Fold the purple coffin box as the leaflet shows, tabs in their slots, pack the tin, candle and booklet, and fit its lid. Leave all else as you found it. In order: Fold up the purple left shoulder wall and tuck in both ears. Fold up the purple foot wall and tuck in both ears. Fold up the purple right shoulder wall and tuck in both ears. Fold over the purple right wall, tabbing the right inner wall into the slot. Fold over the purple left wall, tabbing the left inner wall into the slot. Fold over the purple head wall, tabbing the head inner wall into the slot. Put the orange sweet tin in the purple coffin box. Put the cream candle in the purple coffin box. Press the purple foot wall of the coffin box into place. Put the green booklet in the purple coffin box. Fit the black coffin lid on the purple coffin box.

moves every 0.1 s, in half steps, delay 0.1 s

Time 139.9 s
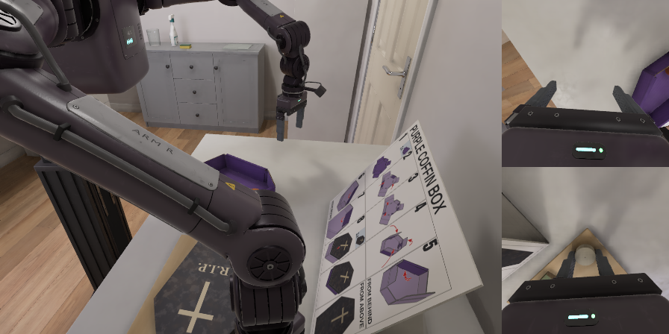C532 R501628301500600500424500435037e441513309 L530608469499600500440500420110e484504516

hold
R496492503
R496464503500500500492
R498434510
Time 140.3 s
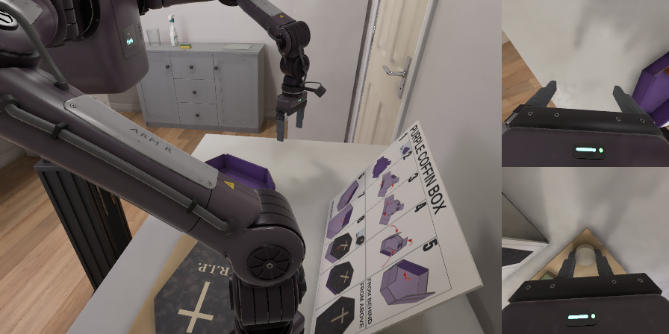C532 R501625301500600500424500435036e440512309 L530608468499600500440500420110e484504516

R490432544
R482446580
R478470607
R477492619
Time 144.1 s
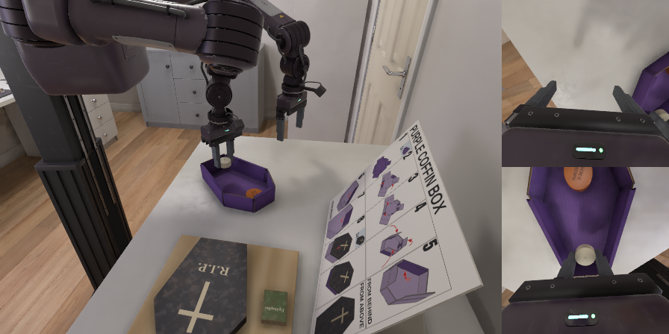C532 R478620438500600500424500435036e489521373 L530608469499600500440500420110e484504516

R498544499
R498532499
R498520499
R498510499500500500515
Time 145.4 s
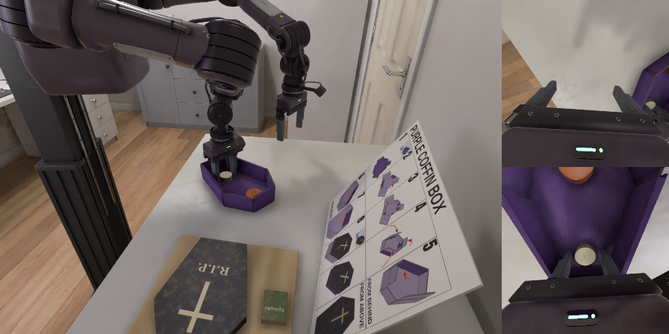C532 R478629438500600500424500435051e488525374 L530608469499600500440500420110e484504516

R496440498e507464490
R498438499500506500475e505466494
R493452506500530500500e505470504
R485472513500560500500e505474518
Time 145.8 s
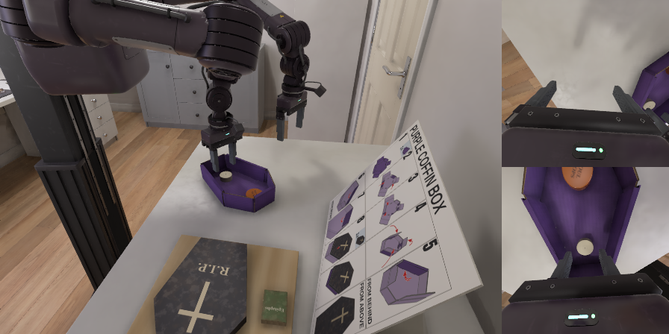C532 R478618438500600500423500436051e489520372 L530607469499600500440500420110e484504516

R482488520500582500500e503488526
R479496521500594500500e501502527
R479500521500600500500e501502527
R479502521500602500500e500502529
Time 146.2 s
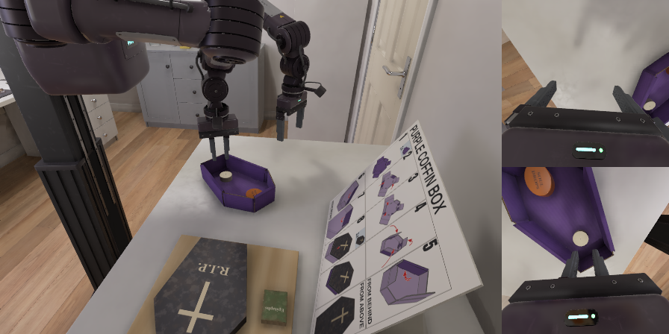C532 R474614443500600500400500499026e490517379 L530608469499600500440500420110e484504516

R480502519500596500500e499498530
R481502517500588500500e499504522
R484502515500570500500e498512513
R487504509500550500500
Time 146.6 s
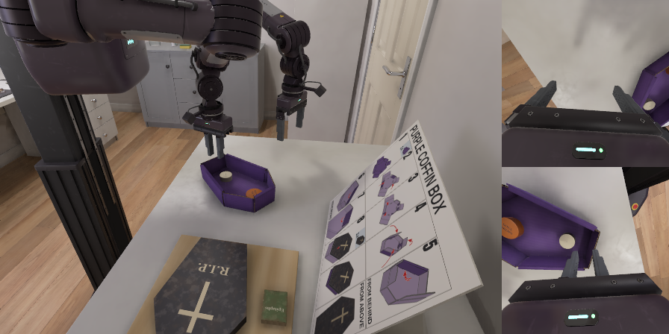C532 R470615447500600499423500564026e490518384 L530607469499600500440500420110e484504516

R494520504500526500500
R497538501
R499546497
R500544496
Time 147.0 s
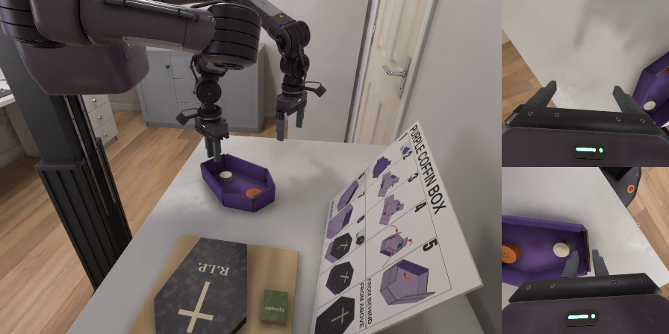C532 R469621449500600499435501576026e489523385 L530608469499600500440500420110e484504516

R499528497e494526493
R499512497500500500474e497516492
hold
R499500497
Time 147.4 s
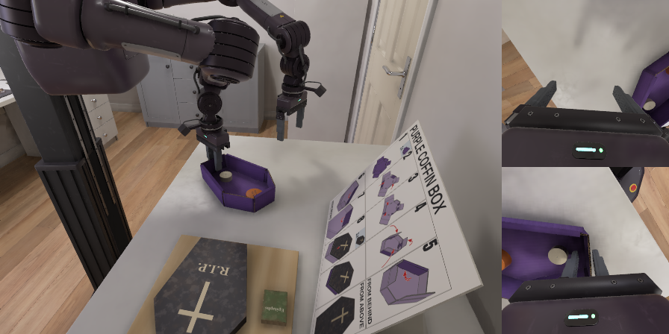C532 R469627448500600499435500576026e488527385 L530608469499600500440500420110e484504516

hold
hold
hold
R498500499502500501518
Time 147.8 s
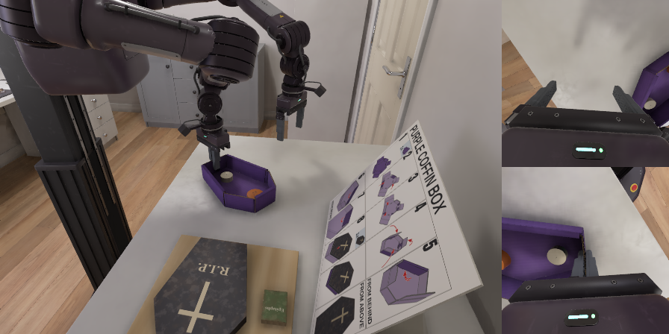C532 R469627448500600499435501576002e488527385 L530608469499600500440500420110e484504516

hold
hold
hold
hold
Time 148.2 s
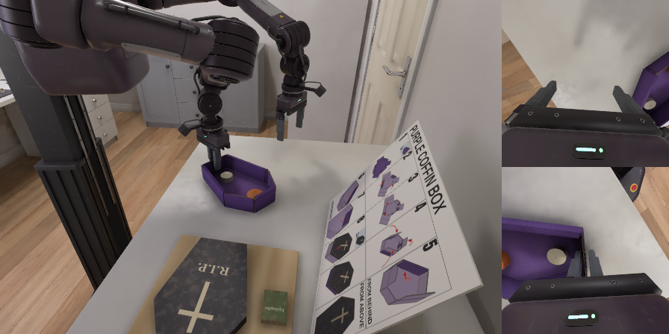C532 R470627448500600499435500576021e488527385 L530608469499600500440500420110e484504516

hold
R496494498
R496478498
R498458499
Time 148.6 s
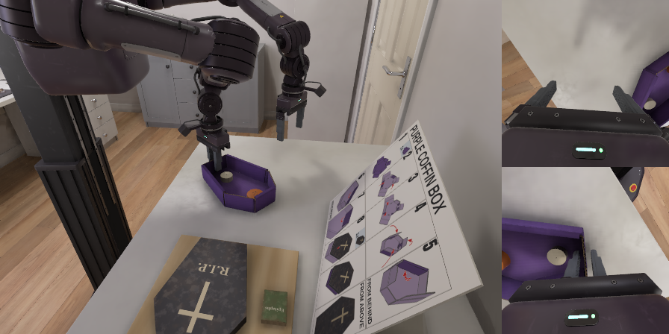C532 R469626448500600499435500576021e488527384 L530608469499600500440500420110e484504516

R498448499
R498450499
R498470499
hold
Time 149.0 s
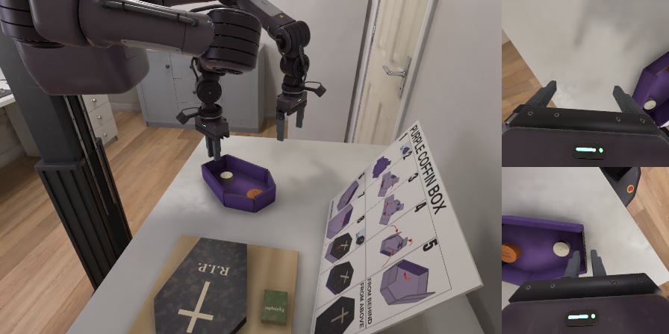C532 R469615448500600500435500576021e489521383 L530608469499600500440500420110e484504516

R498498499
hold
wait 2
R510500465501482498540
R521500428501462498540e504472431
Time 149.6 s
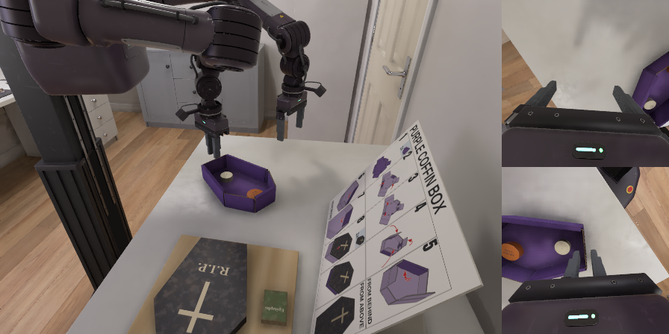C532 R470615447500600500433500574021e490521380 L530608469499600500440500420110e484504516

R531498402500448500540
R537498385500438500540
R538498378500436500540
R538498378500434500535e467456387
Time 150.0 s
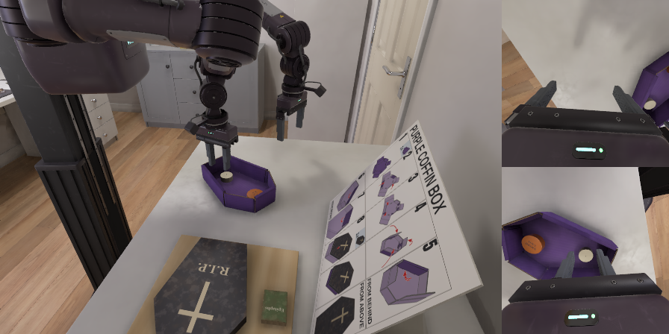C532 R476615428500600500411500546049e489514363 L530608469499600500440500420110e484504516

R537498380500432500500e458456396
R539498381500432500500e448468400
R539498381500434500500e435492399
R539500379498434499500e426510403
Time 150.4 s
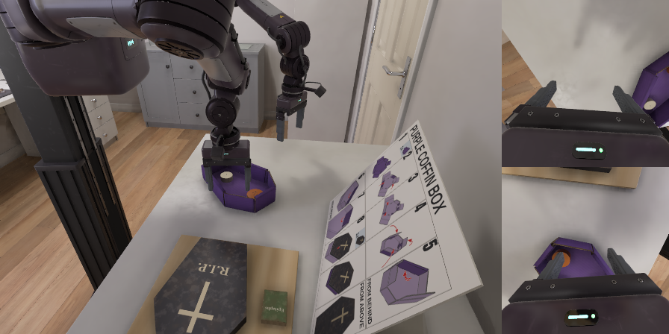C532 R486615398500600500400500490084e474505333 L530607469499600500440500420110e484504516

R538502378498432499500e424512418
R539500379500432500500e426508432
R540500382500434500500e434506447
R540500382498432499500e442506459
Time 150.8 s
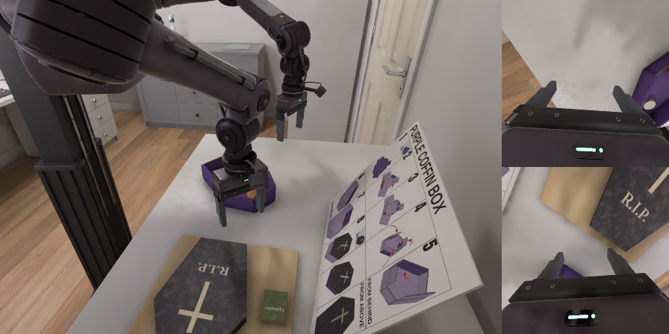C532 R493615374500600501414500448084e460507319 L530608468499600500440500420110e484504516

R539500381498432499500
R538498383498434499500
R537498389498436499500
R532502400500442500500e487506494 Le503502493
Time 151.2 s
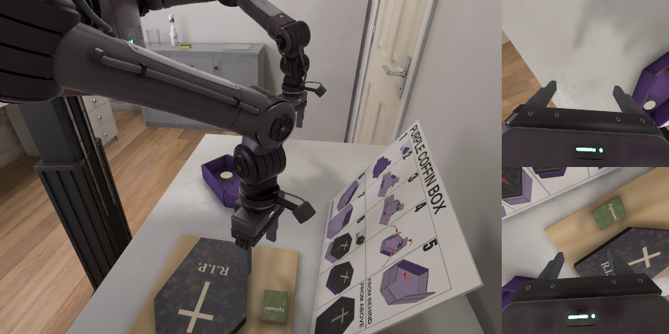C532 R502616347500600500451500413084e449508312 L530607468499600500440500420110e484504516

R522512431500460500500
R509520462498478499500
R504512486499490497500
R501502498499496497500
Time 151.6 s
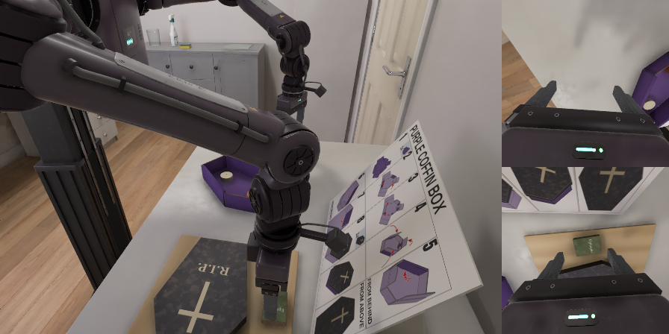C532 R507619330500600500481500402084e447509311 L530608468499600500440500420110e484504516

hold
hold
hold
hold
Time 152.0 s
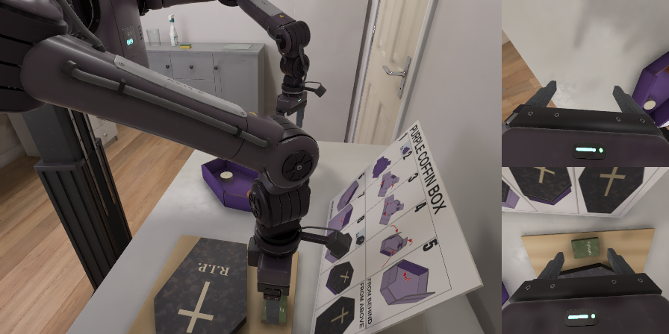C532 R508619330501600500482500402084e447509311 L530607468499600500440500420110e484504516

hold
R497496505
R497496507
hold
hold
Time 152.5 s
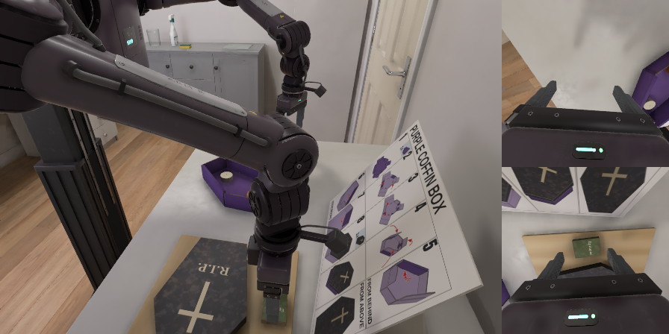C532 R508619330501600500482500402084e447509311 L530607468499600500440500420110e484504516

R497518501500496500500
R497536501500494500500
R497536501500496500500
R497528501500498500492
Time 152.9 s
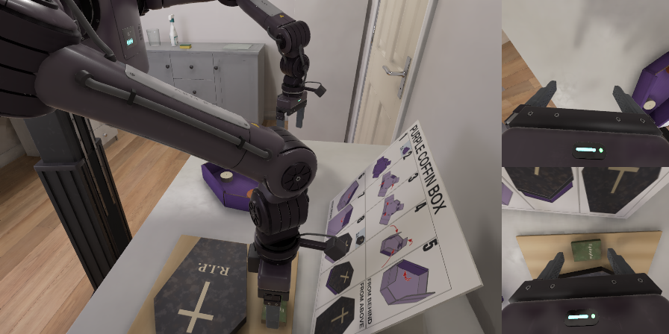C532 R508625330500600500485500401084e449511313 L530607468499600500440500420110e484504516

R497518501
R496510503
hold
R497498501
